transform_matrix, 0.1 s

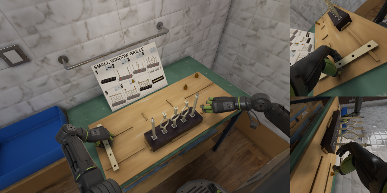R 409 -205 92, 74 -5 -67, 19 97 14, 40, tips 15 19 124, 24 74 126, 6 74 125, -10 40 66, -21 39 59. L 536 341 30, 0 0 -100, 0 100 0, 23, tips 15 -27 125, 24 -65 126, 6 -65 125, -10 -40 66, -22 -39 60. Base. Camera 132 265 731, 61 -27 -74, -49 -87 -10
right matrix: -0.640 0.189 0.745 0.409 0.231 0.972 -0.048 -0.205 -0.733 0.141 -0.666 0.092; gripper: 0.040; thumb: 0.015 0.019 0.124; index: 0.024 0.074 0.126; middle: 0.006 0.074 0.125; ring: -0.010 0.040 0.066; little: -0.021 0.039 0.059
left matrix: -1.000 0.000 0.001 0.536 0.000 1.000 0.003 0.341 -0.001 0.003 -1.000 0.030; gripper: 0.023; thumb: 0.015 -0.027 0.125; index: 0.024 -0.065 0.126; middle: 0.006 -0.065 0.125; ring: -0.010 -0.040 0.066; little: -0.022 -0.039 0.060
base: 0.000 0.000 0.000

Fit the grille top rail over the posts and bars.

right matrix: -0.764 0.278 0.583 0.464 0.306 0.951 -0.052 -0.224 -0.568 0.139 -0.811 0.092; thumb: 0.015 0.019 0.125; index: 0.024 0.075 0.125; ring: -0.010 0.041 0.065
left matrix: -1.000 0.000 0.000 0.536 0.000 1.000 0.002 0.341 0.000 0.002 -1.000 0.030; gripper: 0.007; thumb: 0.015 -0.028 0.125; index: 0.024 -0.063 0.125; middle: 0.006 -0.064 0.125; little: -0.021 -0.039 0.059
